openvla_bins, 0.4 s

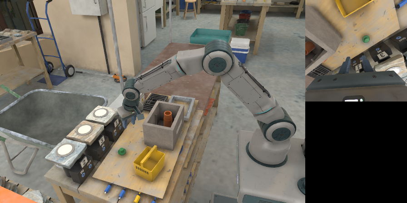R -112 105 1078, -14 69 71, -80 35 -49, 36. Base. Camera 867, -6 -82 -57

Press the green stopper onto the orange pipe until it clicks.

98 180 134 144 89 110 82 128 128 128
